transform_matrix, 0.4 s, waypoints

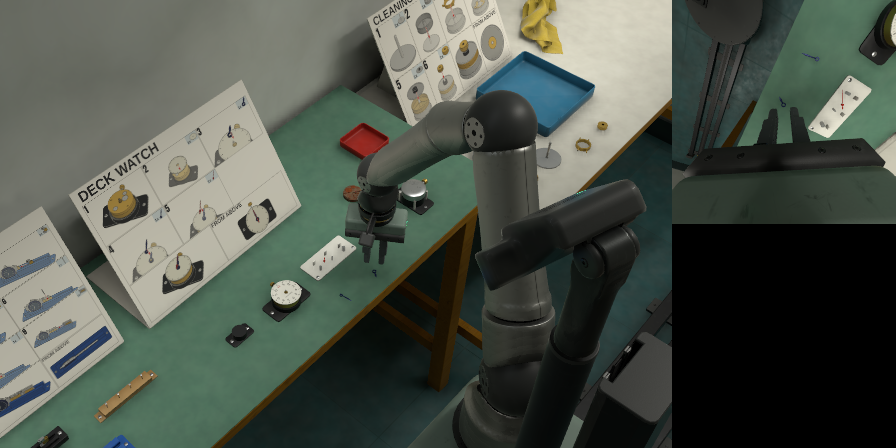R 445 -149 912, 0 0 -100, 84 55 0, 17. Camera -234 702 2218, 45 -49 -74, -74 -67 0
matrix: -0.548 0.837 0.001 0.445 0.837 0.548 0.003 -0.149 0.002 0.003 -1.000 0.912; gripper: 0.017

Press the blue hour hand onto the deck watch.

matrix: -0.550 0.835 0.002 0.448 0.835 0.550 0.003 -0.157 0.002 0.003 -1.000 0.886; gripper: 0.015
